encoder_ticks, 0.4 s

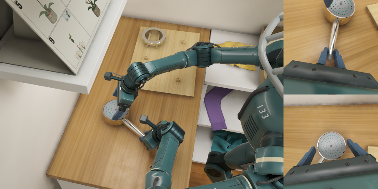R joints 63 12 -59 77 -136 83 31, 603 -26 69, 40 15 -90, 35 -94 0, 102. L joints 87 32 -113 117 -141 58 80, 460 45 21, 52 -25 -81, -43 -90 0, 22. Torso joints 395. Base. Camera 283 620 1077, 19 -58 -80, -95 -31 0
2763,2189,1376,2921,500,2998,2403,102,3040,2409,766,3380,440,2706,2961,22,395,0,0,2048

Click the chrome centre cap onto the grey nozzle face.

2735,2269,1415,3051,493,3069,2469,62,3040,2407,765,3379,439,2708,2961,0,395,0,0,2048
